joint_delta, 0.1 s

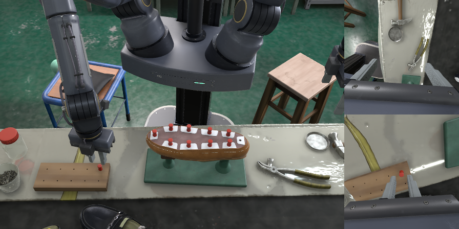R joints 2 52 5 92 -37 43 30, 509 -176 76, 0 0 -100, 0 100 0, 25. L joints 22 -2 -15 116 -20 56 -107, 277 432 256, 0 0 -100, 98 19 0, 110. Torso joints 477. Base. Camera 1009 159 886, -66 -15 -74, -23 97 0

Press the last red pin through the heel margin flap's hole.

R500514492499494484505500 B500500500
